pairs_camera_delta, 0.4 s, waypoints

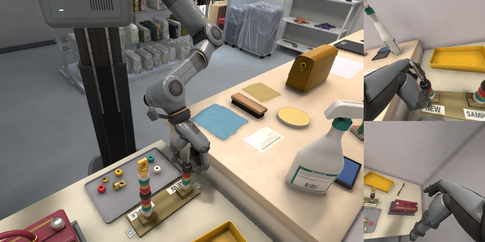R -326 -188 311, -4 79 61, 24 60 -76, 96, tips 17 -13 122, 29 106 123, 6 107 125, -18 107 121. L 17 133 630, -19 91 36, -92 -29 25, 12, tips 18 -26 108, 26 -64 109, 6 -45 64, -13 -42 57. Base. Camera 606, 4 -79 -61

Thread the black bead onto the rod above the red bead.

R: position x=+0 y=+0 z=+0 | L: position x=+0 y=+0 z=+0 rotation rx=+0.1 ry=+0.0 rz=+0.0 grip=-12 thumb thumb_x=+1 thumb_y=-5 thumb_z=-2 index index_x=-1 index_y=+7 index_z=-3 middle middle_x=+0 middle_y=+0 middle_z=+0 ring ring_x=+0 ring_y=+1 ring_z=+0 | base forward=+0 left=+0 turn_left=+0.0
